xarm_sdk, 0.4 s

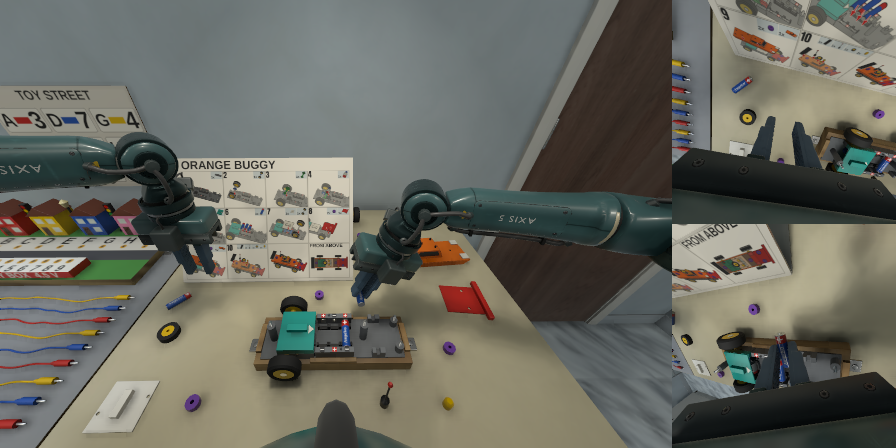R 403 -49 84, 0 37 -93, 12 -92 -37, 13. L 421 260 130, 0 0 -100, 3 -100 0, 25. Base. Head 0 35. Camera 117 0 441, 82 0 -57, 0 -100 0
right.set_servo_cartesian([402.7, -49.3, 84.3, -158.3, -2.5, 6.3])
right.set_gripper_position(99)
left.set_servo_cartesian([421.3, 260.4, 130.0, -179.8, 0.1, 1.5])
left.set_gripper_position(193)
base.move(0.0, 0.0, 0.0)
head.move(0.1, 34.9)

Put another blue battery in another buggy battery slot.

right.set_servo_cartesian([340.8, 11.3, 85.6, -145.6, -0.4, 1.0])
right.set_gripper_position(52)
left.set_servo_cartesian([421.4, 260.4, 130.4, -179.8, 0.0, 1.5])
base.move(-0.2, -0.1, 0.0)
head.move(0.2, 35.0)
